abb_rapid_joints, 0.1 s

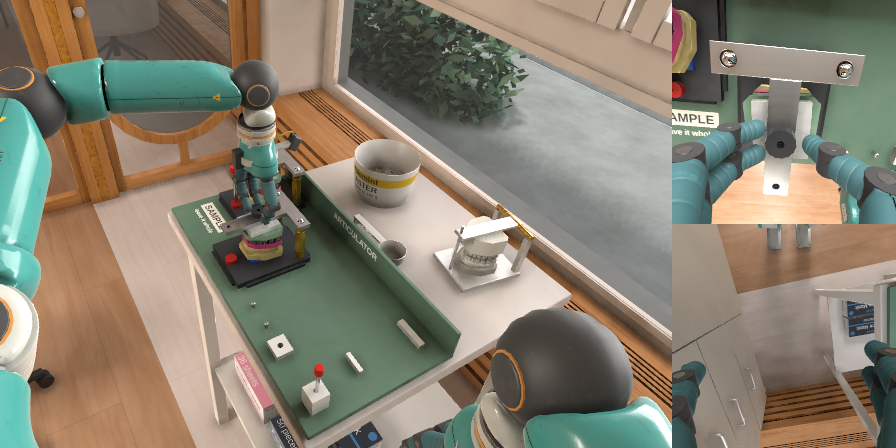R joints 123 51 -72 100 112 -97 -12, 436 -55 1081, 0 0 -100, 0 100 0, 126, tips 0 -75 146, 12 74 147, -12 74 147. L joints 90 106 -72 92 -74 88 -71, 427 526 992, 0 0 -100, 18 -98 0, 30, tips 0 24 145, 12 -23 147, -12 -23 147. Torso joints 437. Camera 238 -143 1553, 35 68 -65, 91 -40 7
T_ROB_R: MoveAbsJ [122.7,51.4,-71.9,100.4,111.6,-97.0,-11.8], vmax, fine, tool0;
T_ROB_R: g_MoveTo 126.1;
T_ROB_R: Set_thumb [0.0,-74.9,145.6];
T_ROB_R: Set_index [11.5,73.6,146.7];
T_ROB_R: Set_middle [-11.5,73.6,146.7];
T_ROB_L: MoveAbsJ [90.1,106.0,-71.8,92.3,-74.2,88.2,-70.8], vmax, fine, tool0;
T_ROB_L: g_MoveTo 29.8;
T_ROB_L: Set_thumb [0.0,23.8,145.3];
T_ROB_L: Set_index [11.5,-23.3,146.8];
T_ROB_L: Set_middle [-11.5,-23.0,146.6];
Set_torso [437.4];

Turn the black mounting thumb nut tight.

T_ROB_R: MoveAbsJ [122.7,51.4,-71.9,100.4,111.6,-97.1,-11.7], vmax, fine, tool0;
T_ROB_L: MoveAbsJ [94.2,106.3,-76.0,92.5,-74.2,87.5,-40.4], vmax, fine, tool0;
T_ROB_L: Set_thumb [0.0,23.3,145.2];
T_ROB_L: Set_index [11.5,-23.1,146.9];
T_ROB_L: Set_middle [-11.5,-22.5,146.5];
